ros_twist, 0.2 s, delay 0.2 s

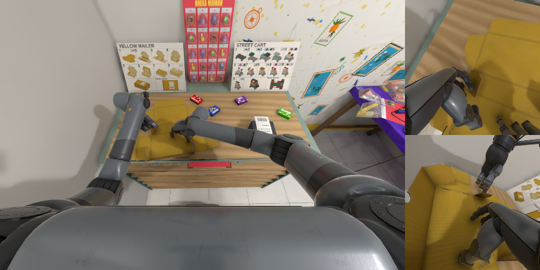R 505 123 26, -11 5 -99, 42 91 0, 54, tips 17 -3 123, 28 93 125, 6 44 74, -13 40 65. L 539 260 66, -22 -61 -76, -37 -67 64, 22, tips 17 -18 108, 26 -70 109, 6 -43 75, -13 -40 67. Base. Head 0 58. Camera 114 -1 676, 53 0 -85, 0 -100 0

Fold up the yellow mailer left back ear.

right_twist: {linear: {x: 0.000, y: 0.000, z: 0.000}, angular: {x: 0.00, y: 0.00, z: 0.00}}
right_gripper: {position: 0.051}
right_thumb: {thumb_x: 0.000, thumb_y: 0.000, thumb_z: 0.000}
right_index: {index_x: 0.000, index_y: 0.000, index_z: 0.000}
right_middle: {middle_x: 0.000, middle_y: 0.000, middle_z: 0.000}
right_ring: {ring_x: 0.000, ring_y: 0.000, ring_z: 0.000}
left_twist: {linear: {x: 0.006, y: -0.026, z: -0.057}, angular: {x: -0.12, y: 0.08, z: -0.12}}
left_gripper: {position: 0.024}
left_thumb: {thumb_x: 0.000, thumb_y: 0.000, thumb_z: 0.000}
left_index: {index_x: 0.001, index_y: -0.007, index_z: -0.001}
left_middle: {middle_x: 0.000, middle_y: 0.000, middle_z: 0.000}
left_ring: {ring_x: 0.000, ring_y: 0.000, ring_z: 0.000}
cmd_vel: {linear: {x: 0.000, y: 0.000}, angular: {z: 0.01}}
head: {pan: 0.00, tilt: 0.00}
